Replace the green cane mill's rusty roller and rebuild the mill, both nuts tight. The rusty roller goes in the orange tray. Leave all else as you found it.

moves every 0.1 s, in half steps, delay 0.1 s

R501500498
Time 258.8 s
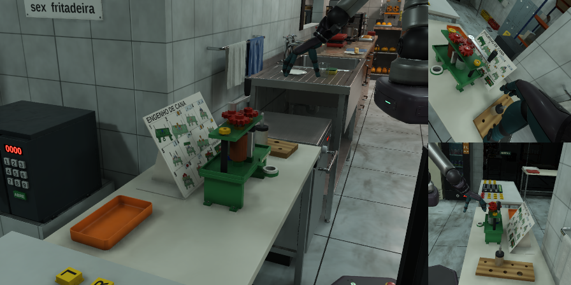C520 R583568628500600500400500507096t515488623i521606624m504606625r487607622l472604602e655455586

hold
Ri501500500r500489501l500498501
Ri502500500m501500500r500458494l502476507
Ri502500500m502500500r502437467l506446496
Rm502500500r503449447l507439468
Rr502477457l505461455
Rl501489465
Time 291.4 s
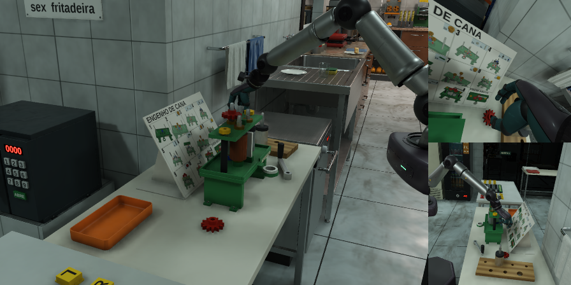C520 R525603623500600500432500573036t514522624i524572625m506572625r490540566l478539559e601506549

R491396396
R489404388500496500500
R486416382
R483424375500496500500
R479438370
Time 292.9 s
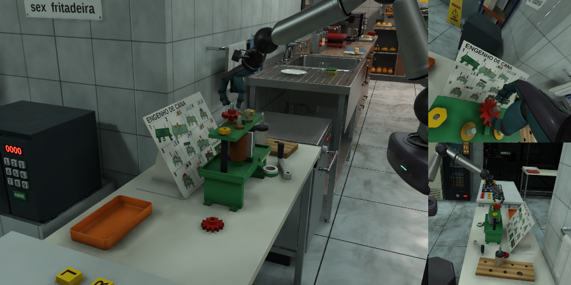C520 R515584573500600500428500570036t514522624i524572625m506572625r490540566l478539559e606492517

R502526501
R502516501
hold
hold
hold
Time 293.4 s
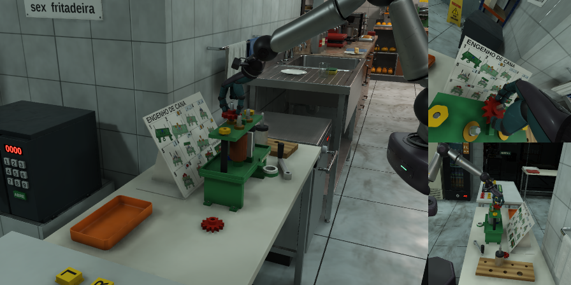C520 R515588573500600500428500570036t514522624i524572625m506572625r490540566l478539559e604493517

hold
Rt501504500i500496500m500496500
R502502501
Ri500495500m500496500
Rt500503500i500501500m500496500
Rm500496500
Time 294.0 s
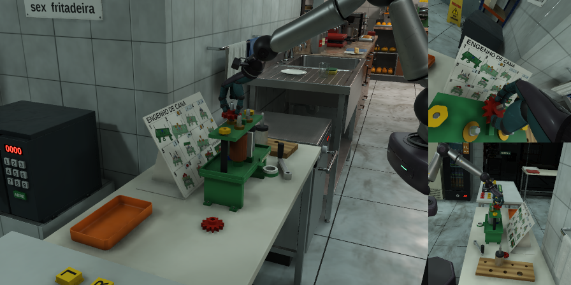C520 R515588573500600500428500570028t515525624i524568625m506568625r490540566l478539559e604493517

Rt500503500i500502500m500496500
Rt500503500m501500500
R504502500t500504500m500501500
R504500500
R504496500t500502500i500499500m500498500
R502488501t500508498i499495499m500494498r500500498l501501499
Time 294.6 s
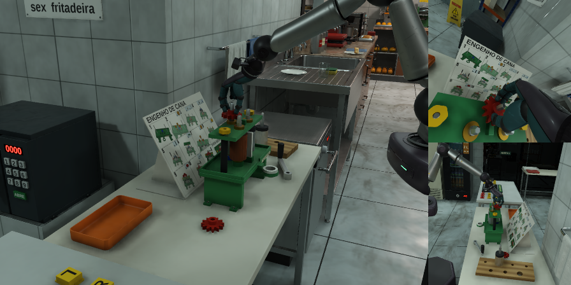C520 R515588573500600500428500570025t515529624i524570625m506567625r490540566l478539559e604493517

R502476501t501515496i499492498m500491497r500500497l501501497
R502462501t501516495i499492498m499491497
R502448501t501516495m499490496r500500497l501500497
R503444499r500500497
R502440501i500495499m500489496l500500498
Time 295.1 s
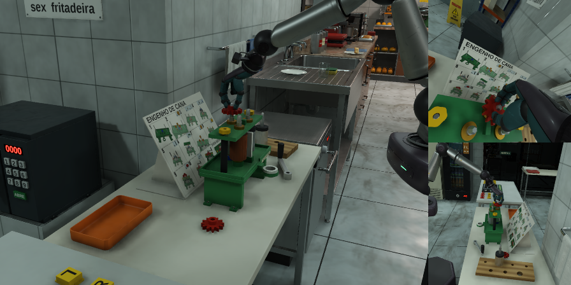C520 R515582573500600500428500570019t516531624i523565624m505565625r490540562l479539555e607492517

R502440501t500515495r500500497l500500498
R503442499l500500498
R508448488
R516458472500504500500i499495499r500501497l500501498
R529474445500506500500
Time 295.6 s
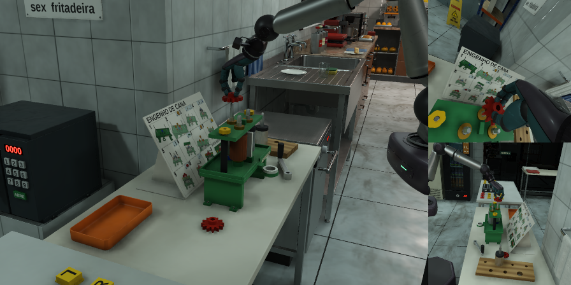C520 R516572572500600500429500570018t516532624i524565624m506565625r490540559l479540553e612489516

R543494418500508500500e547478464
R551518395500508500500
R557538382500508500500r499501499l500501499
R556556376500510500500
R552572379498510499500
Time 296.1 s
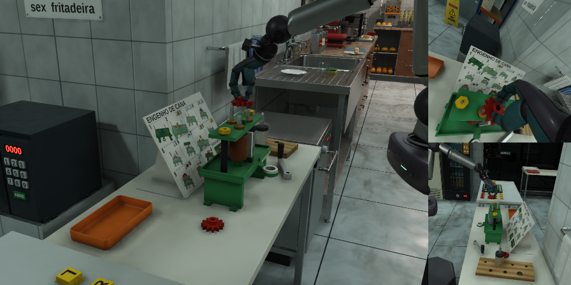C520 R523574555499600500432500573018t516532624i524565624m506565625r490542557l478541551e619486510

R543586385498510499500t499515495r500502499
R536600392498510499500
R525610402500512500500
R518618409500512500500
R510622414500512500500
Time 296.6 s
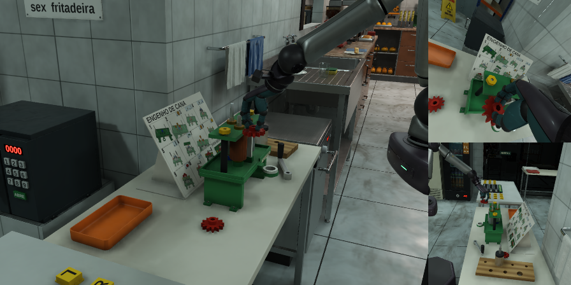C520 R530595532500600500438500579018t516532624i524565624m506565625r490543556l478541551e617488496

R502624416500510500500
R495626419500510500500
R491626418500510500500
R487626420500510500500
R486626422500510500500
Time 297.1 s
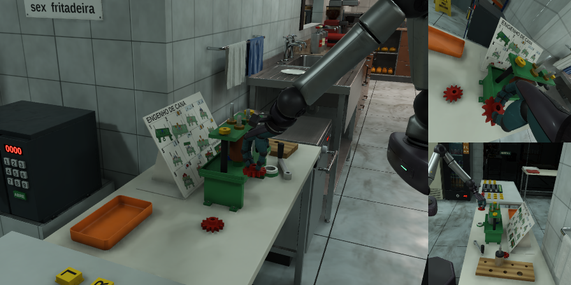C520 R529619516500600500444500583018t516532624i524565624m506565625r490543556l478541551e604502478

R483628430500508500500
R485628438499508502500
R489618457
R496602473499506502500e459586460
R499578487
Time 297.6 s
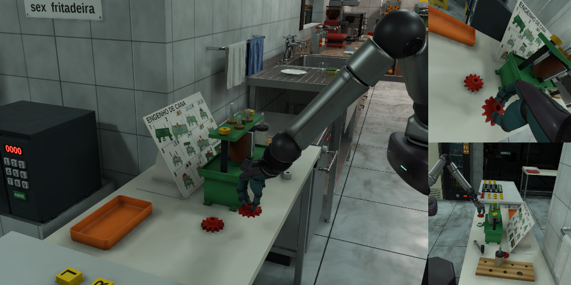C520 R526643505500600500448500585018t516532624i524565624m506565625r490543556l478541551e593521464

R500558496
R501544498
R502534501
hold
hold
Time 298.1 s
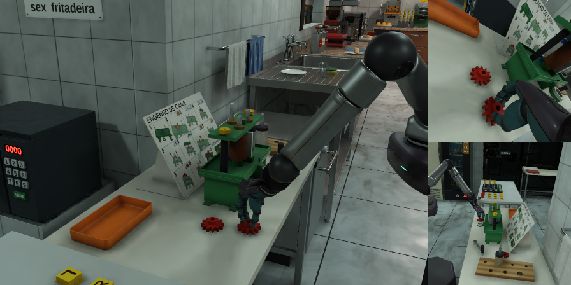C520 R526653504500600500449500586018t516531624i524564624m506565625r490543556l478541551e590529461

R502502501
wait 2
R503502502t499507498i499498500m500494498
R503500502t500499500i500500501m500499500
R503492502t500498500i500502500m500502500
R503482502t500497500i500504500m500505500
R503464502t500489500i500512500m500512500r500499502l500499501
R501442503t500488500i500512500r500496504l501498505
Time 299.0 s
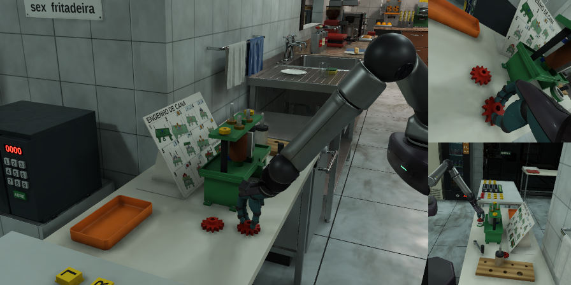C520 R526652504500600500449500586025t516528624i524568625m506568625r490543556l478541551e590528461

R497418505500504500500i500507500r500499505l500499504
R492396512500508500500r500499503l500499503
R481378521500512500500m501500500r500501504l501499504
R472366532500516500500l501499504
R464360541500518500500r500501503l501500504
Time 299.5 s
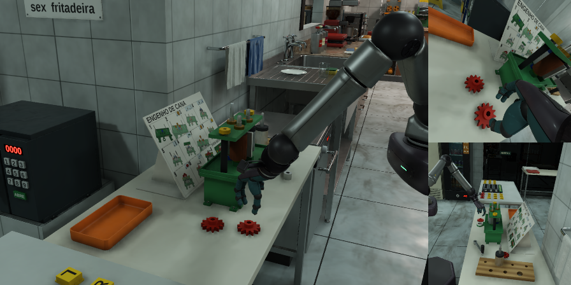C520 R524635506499600500452500588045t516517624i524577625m506577626r490541562l479539557e596514469

R461358546498520499500t499500501r500500502l500500502
R461356549498522499500e521440568
R463356550500522500500r500499501e519450562
R467358555500524500500r500499501
R469366566500524500500
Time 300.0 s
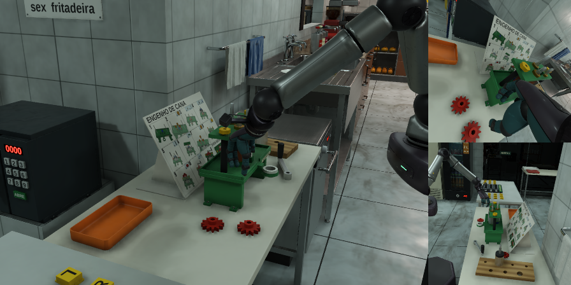C520 R517610513500600500463500593045t515516625i524577625m507577626r490541565l478539559e599504479

R472382584500524500500
R472402603500524500500
R474432619500524500500
R476460622500522500500
R481490607500518500500
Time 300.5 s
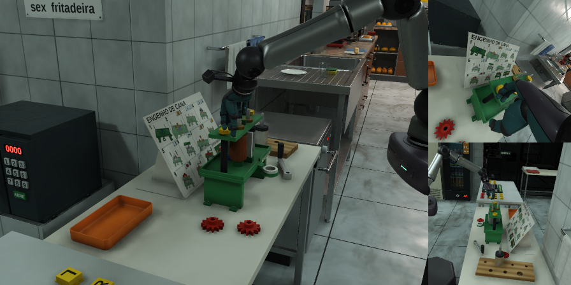C520 R511588531500600500480500598045t515516625i524577625m507577626r490541566l478539560e598500491

R487512580500516500500
R493532548
R498542525
R501544510
R502540504
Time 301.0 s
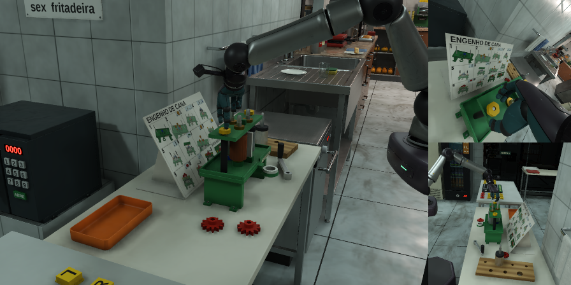C520 R508590544500600500488500599045t515517625i524577625m507577626r490541566l478539560e593504494

R503528502
hold
hold
hold
hold
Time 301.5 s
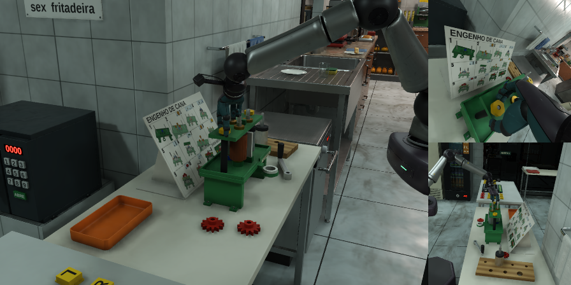C520 R508596544500600500488500599045t515517625i524577625m507577626r490541566l478539560e591506493

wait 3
R502498504
hold
hold
R501498503t500506500i500496501m500495500
R499496502
Rt500506500i500495500m500494500
Rt500505500i500493500m500494500
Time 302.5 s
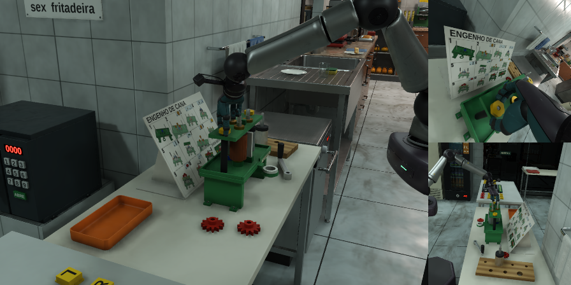C520 R508596544500600500488500599037t515521625i524573626m507573626r490541566l478539560e591506493

Rt500505500i500493500m500494500
Rt500506500i500494500m500499500
R502500501t500506499i500496499m499496499
Rt502519494i499491497m499490496r500500498l501501498
Rt502525491i498488496m499486495r500500497
R502498501500494500500m500487495l501501497
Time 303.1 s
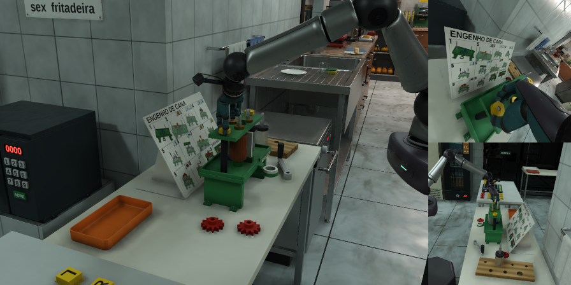C520 R508596544500600500488500599027t515526625i524567625m506569626r490541565l479539558e591506493

R503498502500458500500t502524492i498487496m500486495r500500497
R503498502500416500500r500500497l500500498
R503498502499382502500l500500498
R503498502499368502500i498488497r500500497l500500498
R503498502499372502500t501528490i498487496m500486494l500501498
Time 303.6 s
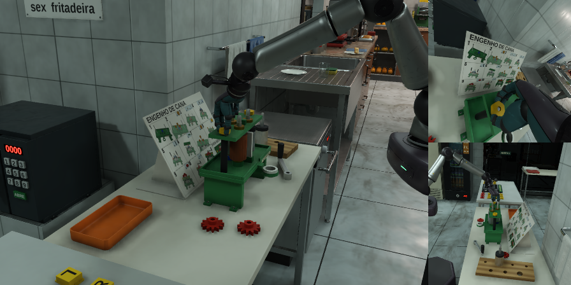C520 R508596544501600499450501586026t516526624i524566625m506568625r490541560l479540555e598498501

R503498502501382503500t501532488i498485495m499485494r500501497l500501498
R502498501501392503500t502535487i498484495m499483494l500501498
R501498503501398503500r500501498l500501498e539496658
R502498504501400503500e534514662
R500498504501408503500t501535486r499501499
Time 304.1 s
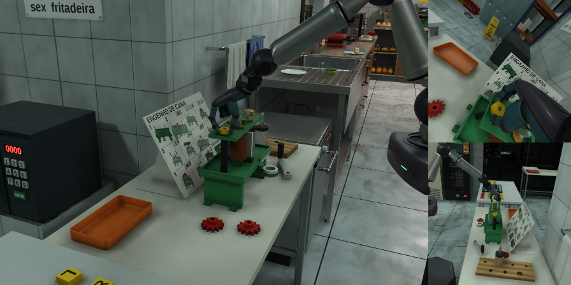C520 R508596544501600500404501528025t516526625i524565625m505567625r490542557l478541552e607493529

R500496504498434503500
hold
hold
hold
hold
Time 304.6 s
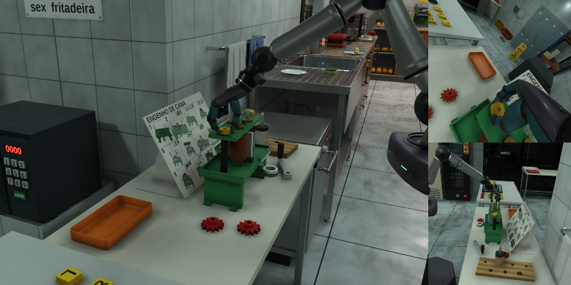C520 R508596544501600500400501494025t516525625i524565625m505567625r490542556l478542551e610496543

hold
Rt499524492i498491497m500490496
R496496507t500506499i500498499m500497499
R481496526t500499500i500501500m500501500
R465498544t500497500i500503500m500504500
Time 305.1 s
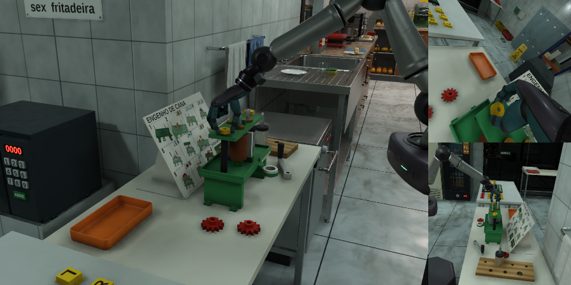C520 R508596544500600500400500493029t518522625i524566625m505566625r490542556l478542551e610497544

R445498538t499495499i500507500m500508500r500500501l500500501
R434500517t497496498i500510500m500509500r500500502
R437500483t497501498m501506500r500498506l501497503
R454498456t499505499r500499504l501499503
R483498441t502508500i500502500l501497504
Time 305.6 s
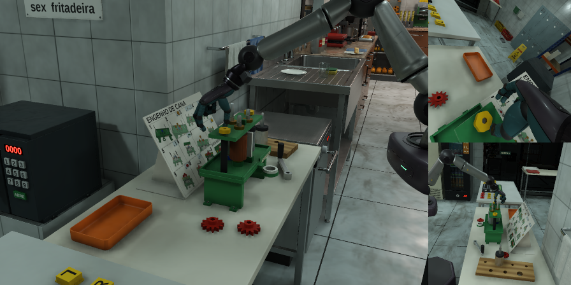C520 R498596549500600500400500493050t511511623i524575625m506576625r490541560l478540554e604502546

R511498438t505507501r500500502l500499505
R540498449t510504501
R559500471t512498502r500500502
R561502508t510492502r500500502
R549502539t504489502r500500502
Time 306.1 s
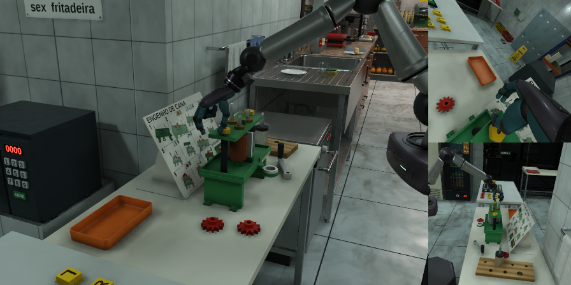C520 R501595539500600500400500493035t518526623i524577625m506576625r490541563l478539559e604499541

R518500557t500490501r500500502
R493502559t496491501
R464500548t493494500
R448500526
R445498493t491508500
